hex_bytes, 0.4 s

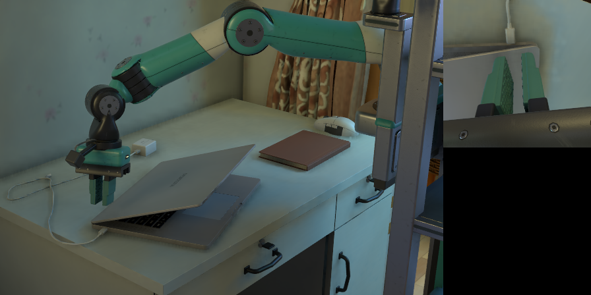R -228 620 1333, -4 98 -18, -98 0 22, 13. Camera 690, 1 36 93, 100 -1 0

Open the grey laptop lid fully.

3977A470C88992A503DBD
